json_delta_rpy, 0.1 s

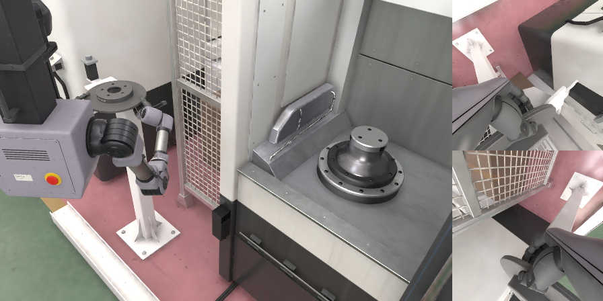R 656 -127 1047, 80 53 28, 33 0 -94, 19, tips 16 31 123, 22 64 125, 5 66 125, -12 65 122, -32 67 110. L 657 126 1046, 80 -53 28, -33 0 94, 21, tips 15 -29 124, 22 -64 125, 5 -65 125, -12 -65 122, -32 -67 110. Base. Camera -867 -573 1977, 78 2 -62, 4 -100 2

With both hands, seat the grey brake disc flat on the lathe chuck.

{"right": {"position": {"x": 0.4, "y": -0.4, "z": 0.1}, "grip": 0.00, "thumb": {"thumb_x": 1.4, "thumb_y": 12.9, "thumb_z": -5.8}, "index": {"index_x": -0.6, "index_y": -7.0, "index_z": -2.5}, "middle": {"middle_x": 0.0, "middle_y": -3.5, "middle_z": -1.5}, "ring": {"ring_x": 0.1, "ring_y": -1.3, "ring_z": 0.0}, "little": {"little_x": 0.6, "little_y": -1.2, "little_z": 0.0}}, "left": {"position": {"x": 0.4, "y": 0.1, "z": 0.1}, "grip": 0.20, "thumb": {"thumb_x": -0.5, "thumb_y": 4.9, "thumb_z": 1.9}, "index": {"index_x": 0.3, "index_y": -2.2, "index_z": 1.4}, "middle": {"middle_x": 0.0, "middle_y": -0.6, "middle_z": 1.3}}}
